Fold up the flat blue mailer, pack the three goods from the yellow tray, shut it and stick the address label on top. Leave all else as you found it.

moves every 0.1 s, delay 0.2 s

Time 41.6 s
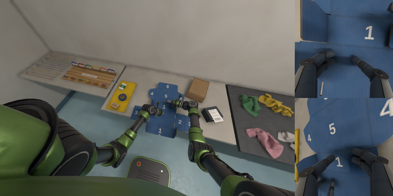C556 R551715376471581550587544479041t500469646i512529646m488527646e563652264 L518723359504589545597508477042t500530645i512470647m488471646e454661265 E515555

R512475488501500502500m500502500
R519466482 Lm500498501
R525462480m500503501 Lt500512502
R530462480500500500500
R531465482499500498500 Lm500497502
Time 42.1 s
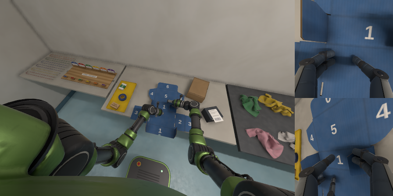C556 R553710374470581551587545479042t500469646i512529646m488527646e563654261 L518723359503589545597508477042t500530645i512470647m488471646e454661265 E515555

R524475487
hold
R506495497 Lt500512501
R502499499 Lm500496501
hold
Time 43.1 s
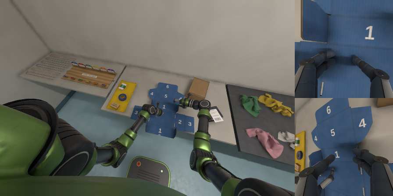C556 R563698367471582550587544479043t500469646i512529646m488529647e564656255 L518723359503589545597508477043t500531645i512470647m488472646e454661266 E515555

R499482445501481458500 L493506503476506477500m500495502
R497480437501478452500 L492505503473507472500t500494499i500503500m500501502
R488484435500476452500 L492505503471507470500t500479496i500509498m500508501
R477491436498474453500t500499500 L493505502471507468500t500468490i500517495m500516498
R464499438496472455500 L494504502470506468500t500469488i500520493m500519497
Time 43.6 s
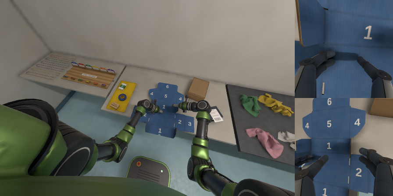C556 R562694354494587549599510495077t500452646i512546647m488546647e559659244 L517723360520594526596487474053t500541647i512470647m488471644e454659272 E515555

R456504440495471457500 L495500503473506469500t500507502i500492502m500488505
R450507441494470458500 L496496503480504476500t500518506m500479507
R447508442494470459500 Li500482505m500473507
R446511444495470461500 Li500482504m500474505
R445516448498471463500 Li500483503m500475504
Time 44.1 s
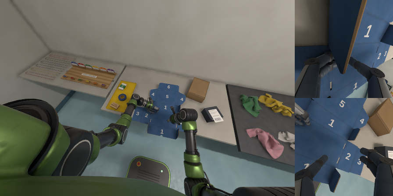C556 R550693330528583549584454530079t500451646i512548646m488548647e553662224 L516723359555583489580444479021t500522643i512483643m488485643e454653291 E515555

R443524457504473471500 Li500483503m500475503
R442533466510475479500 Li500482503m500474503
R442540473514477486500 Li500481503m500473503
R445545479515479490500 Li500480503m500472503
R459549486511484493500 Li500480503m500471502
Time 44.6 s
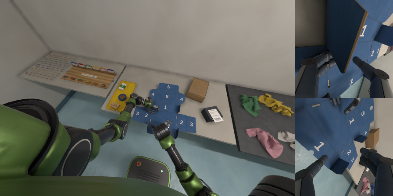C556 R529699312542566562539425553079t500451646i512548646m488548647e558661215 L516721360560579486577439481036t500530645i512477645m488477645e454651295 E515555

R474550494 Li500479503m500470502
R489546506 Li500479503m500470502
R498538516 Li500478502m500470501
R504525526 Li500477502m500469501
R506512530499500501500 Li500477502m500468501
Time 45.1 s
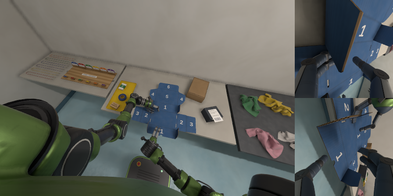C556 R515717308535552578521415548079t500451646i512548646m488548647e562661216 L516721361560579486577439481039t500530645i512475646m488475646e454651296 E515555

R506493527497502502500 Li500476502m500468501
R506478520493506503500 Lm500468501
R506470516488511507500 Li500476502m500467501
R507469516483516510500 Li500475502m500467500
R510474520480519513500t500503500 Lm500467500
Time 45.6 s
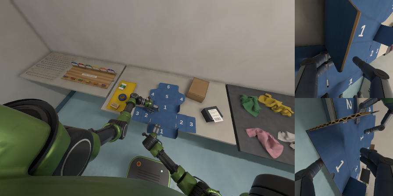C556 R517721317535555576523416550080t500450646i512548646m488548647e557661220 L516721361560579486577439481040t500530645i512473646m488473646e454652296 E515555

R511479523478520515500 Lm500467500
R513485525478520516500t500506500 Li500476501
R514489525478520518500t500507500 Lm500468500
R514494524478520519500
R514498522479520521500t500507501
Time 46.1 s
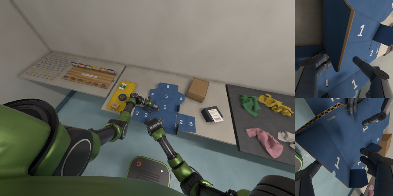C556 R521712323539577551547436560083t500448645i512548646m488548647e549661231 L516720361560579486577439481042t500530645i512471647m488471646e454652296 E515555

R514502520480519522500 Lm500468500
R514506519481518523500
R514509517482517524500t500506501 Lm500467500
R513512514483516524500
R510513510486513521500
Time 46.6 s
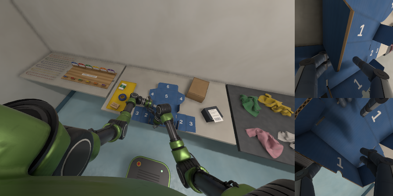C556 R525712330524595519575470558080t500451645i512548646m488548647e547659246 L516720361560579486577439481042t500530645i512471647m488471646e454652296 E515555

R507513507489510517500t500506500
R504513504492507514500t500507500
R503514503493505512500
R503513502494504511500
R502513502495504510500
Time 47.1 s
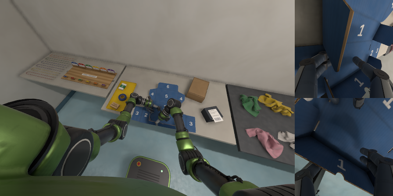C556 R528716332499600499587502548079t500451646i512548646m488548647e550656256 L516720361560579486577439481042t500530645i512471647m488471646e454652295 E515555

R502513502
R501514503
R500514503499501501500
R500514503t500505501
R500511503
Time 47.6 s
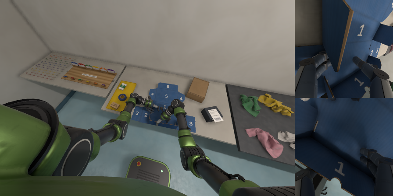C556 R529721332486599494588515545079t500452645i512548646m488548647e552655259 L516720361560579486577439481043t500530645i512470647m488471646e454652296 E515555

hold
hold
hold
Li500479501
Rt500508500i500502501m500502501
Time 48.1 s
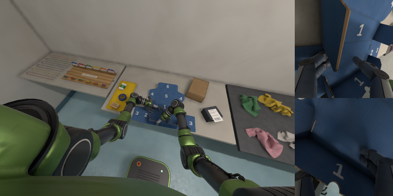C555 R529722333487599494588515545079t500450646i512547646m488546646e553655261 L516720362560579486577439480044t500530645i512469647m488470647e454651297 E515555

Li500479502
R498509501499502501500m500503501 Lm500469500
R497509500499503501500 L497511496498501500500i500480502m500469501
R496509498499505501500i500502501 L497511495498503500500
R495509496499506501500i500502501 L497511494498505500500
R494509494498507501500m500502501 L497511492498506500500m500470500
R494509493498508501500 L498512492498506500500i500481501
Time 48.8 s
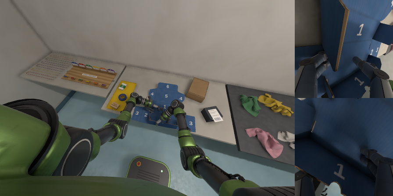C555 R529722333487599495589514544079t500452645i512548647m488548646e552655259 L516720362559579486576439479044t500530645i512469647m488470647e454651297 E515555

L498512492i500482501
R496509495t500502500i500498500m500498501
Rm500496501 Li500483502m500471500
Rt500499500i500496500m500495501
Rt500498501i500495501m500494502 Li500484502
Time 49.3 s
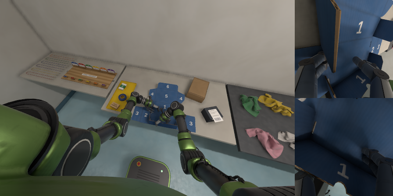C556 R528722331488599496591513539079t500456645i512551647m488552646e552656255 L516720361558579483575439474044t500530645i512468647m488470647e455650299 E515555

Rt500498501m500493502
Rt500498501i500494501m500492502 Li500485502m500472500
Rt500498500m500491501 L497509493498499499500t500505500i500480501m500467498
R498509498t500503500i500497500m500496501 L491495494499494499500t500513500i500470499m500457495
R499509499t500508499i500494500m500493501 L485478494500488498500t500518500i500462496m500449491
R499508499t500514499i500491500m500490501 L478461496500482498500t500514500i500461495m500449490
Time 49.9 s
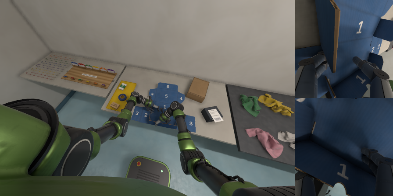C556 R528722331488599496592512538081t500453646i512550647m488552646e552657255 L516720361558580483575439474045t500531645i512468647m488469647e455650298 E515555

R500508501 L474449499500477497500i500469494m500458489
Rt500509499i500495500m500492501 L473446502491475497500i500498499m500477492
R501508501t500505499i500501500m500493501 L474453504478474497500i500517503m500518505
Rt500501500i500504500m500495501 L475463505464474497500i500521504m500532509
Rt500499500i500505500m500496501 L475472505456474496500i500516502m500532508
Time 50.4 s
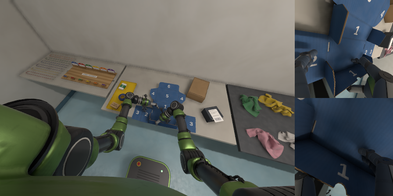C556 R528722331489599496592512538073t500458645i512542647m488552646e553656255 L509707360562579495578438492107t500548645i512430643m488417638e450658280 E515555

Ri500506500 L475476506453474495500m500519503
Rt500499500m500498501 L475478505452473495500
Ri500507500 L475479505451473495500
Rm500499502 L476480505451473496500
Ri500507501 L487489510455475495500
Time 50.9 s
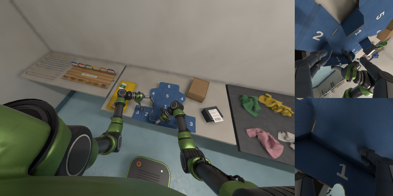C556 R528723332488599496592512537075t500455645i512542646m488551645e553656256 L500695361569569478569447549080t500549645i512452646m488451646e447658279 E515555

L505504518463478493500
Rt500499500 L523519526471480492500
L536530531478482492500
Ri500506500 L541536532483484493500
Rm500500501 L540540529486486494500
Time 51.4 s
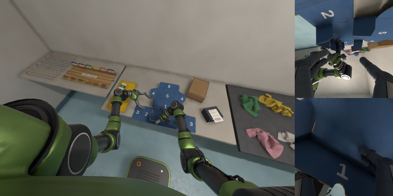C556 R528723332488599496592512537076t500454645i512544646m488551646e553656256 L497692366582547469544482588080t500549645i512452646m488452646e446657283 E515555

L535542522490489495500
L526544514
L517541506
L510535501
L505526498500499501500
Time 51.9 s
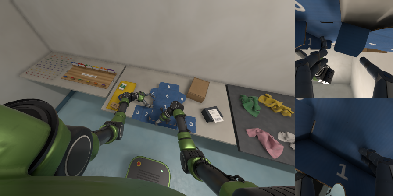C556 R528723332488599496592512537077t500453645i512544646m488551645e553656255 L511706376591534476527497596080t500549645i512452646m488452646e450652295 E515555

hold
L500505495500500499500
L498495488498500497500
L497488481496500494500
L496483476493500492500
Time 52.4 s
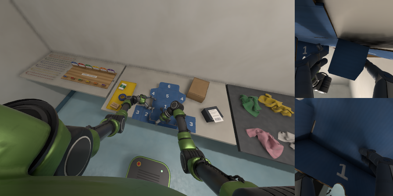C556 R528723332488599496592512537077t500453645i512544646m488551645e553656255 L513716376591534477526497597080t500549645i512452646m488452646e451648302 E515555

L496481474490500491500t500497500
L496481473487500491500
L496483472485501492500t500495501
L496485470486501494500t500494501
L496489468488501495500
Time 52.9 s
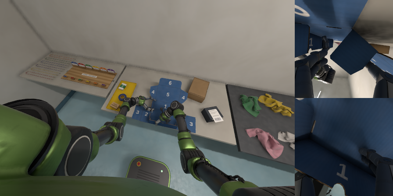C556 R528723332488599496592512537077t500453645i512544646m488551645e553656255 L512709369594523475525503597083t500552645i512452646m488452646e450654291 E515555

L496493466490500497500t500494500
L496498465493499497500t500494500
L495503465497499498500
L496506471
L497507480501500499500
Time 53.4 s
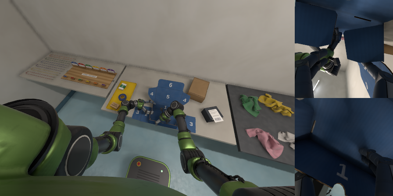C556 R528723332488599496592512537077t500453645i512544646m488551645e553656255 L510705358595514472526515595080t500549645i512452646m488452646e448658279 E515555

L499507488
L501507494501501499500
L502507496t500499501
L503507497t500500501
L503507498t500502500
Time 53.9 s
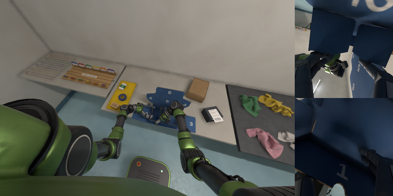C556 R528723332488599496592512537077t500453645i512544646m488551645e553656256 L509707351595513472526514596076t500545645i512452646m488452646e448660272 E515555

Lt500503500
L502506499499500501500t500504500
Lt500505500
hold
Lt500506499i500501500
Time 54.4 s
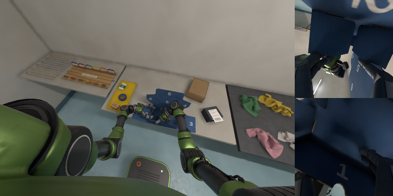C556 R528723332488599496592512537078t500453645i512545646m488552645e553656256 L509707351595512472527512596076t500545646i512452646m488452646e448660273 E515555

Lt500506499
R501508497498498503500 Lt500507499i500502501
R502508495498493503500
R503508494498489503500
R503508493498485503500 Lt500506499
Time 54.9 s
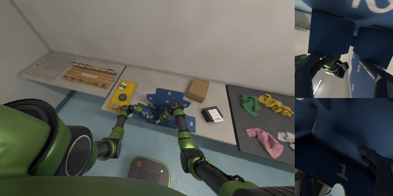C556 R528723332488599496592512538078t500453645i512545646m488552645e553656257 L509707351595512472527512596078t500547646i512452646m488452646e448660273 E515555

R503508493498486503500t500499500i500502500m500497501
Rt500498500m500497501 Lt500506500
R501502497499494501500i500503501 Lt500506500i500504500
R500492500501496497500m500497502
R499480502504497493500 Lt500506500
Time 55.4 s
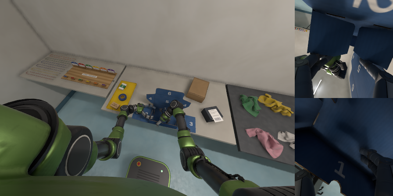C556 R529723331489599494585513551078t500453645i512546646m488549645e553655259 L510707351595512472527512596079t500548645i512451647m488452646e448660273 E515555

R499467502507499490500m500498501 Lt500507500i500505500
R498458500510501487500m500501500
R497454495512504485500i500499500
R498451493513508485500 Lt500507499
R500449491514511486500 Lt500507499
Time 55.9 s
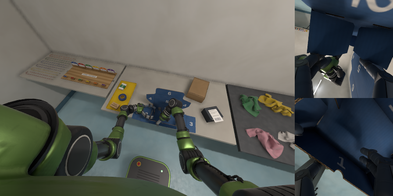C556 R529715331498600500584502554079t500452645i512549647m488546647e551656255 L509707350595512472527512596079t500548646i512452646m488452646e448660272 E515555

R512456485515515492500
R530470476516519502500
R547486467519524512500 Li500505500
R558496460522528519500
R561501457526531521500
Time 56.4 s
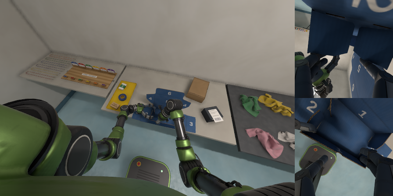C556 R532698327514598517590480539079t500452645i512548647m488548647e551660242 L510707350595512472527512596079t500548646i512452646m488452646e448660272 E515555

R561502456528532522500 Lt500507499i500504501
R551502464525528518500 L500506500
R534500476517519511500
R517500489
hold
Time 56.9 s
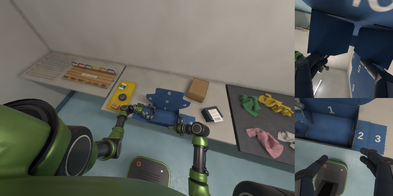C556 R553697313500590545600500499079t500452645i512548647m488548647e548660206 L509707351595512472527512596080t500549646i512453647m488452646e447660273 E515555

hold
Lt500505499i500503500
hold
Lt500505499
R509503508502502501500
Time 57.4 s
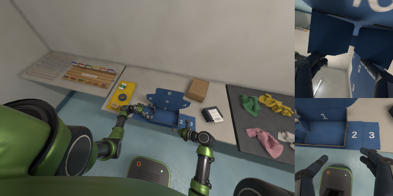C556 R557697310501586552599505491079t500452645i512548647m488548647e543658200 L509707350595512472527512596080t500549645i512453647m488452646e448660273 E515555

R525507522505505502500
R542511536508508503500
R553513545510510504500
R556514549511511504500
R555515550511510504500 Lt500505500
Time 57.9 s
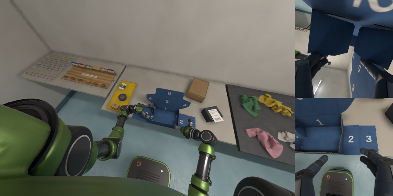C556 R565699316502583556599507486079t500452645i512548647m488548647e544659204 L510707351595512472527512596080t500549645i512453647m488452646e448660273 E515555

R547518553509509503500 Li500503500
R536521556
R526525560
R519527561
R515528559
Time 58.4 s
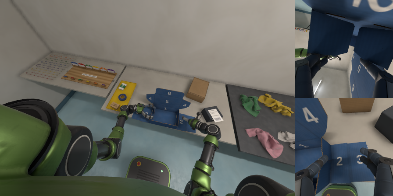C556 R583705336505576565596514476079t500452645i512548647m488548647e551662221 L509707350595512472527512596079t500549645i512452646m488452646e447660273 E515555

R513530554
R509531542
R506531526 Li500503501
R502526508
R498518494
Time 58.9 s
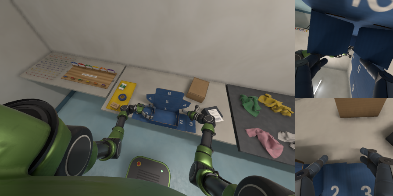C556 R589717356505576565596514476079t500452645i512548647m488548647e562660240 L509707350595512472527512596079t500548645i512452646m488452646e447660272 E515555

R497510487
R497505487500501500500 Li500505500
R497504487499502500500 L499506500499501500500t500506500
R498504488499503501500 L499506500499503501500
R498504485499504501500 L499506500499504501500
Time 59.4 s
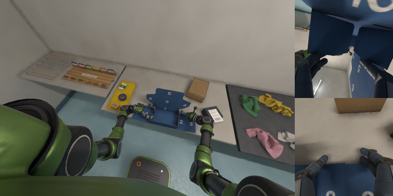C556 R589722355506575566596513476079t500452645i512548647m488547647e563659242 L509707350595512472527512596079t500548645i512452647m488452646e448660273 E515555

R498504482499506501500 L499506500499506501500
R498504481499506501500m500502500 L500506500499506501500
hold
R498492489m500503500 Lt500505499
R497472489m500504500
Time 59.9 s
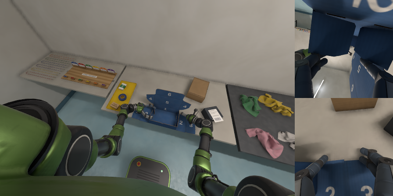C556 R588722350510576565595513470078t500452645i512548647m488546647e560661236 L509707350593513466533512594080t500549646i512453647m488452646e448659276 E515555

R497462489 L500505499499500500500
R498466492m500501500
Rm500499500
hold
R500498500
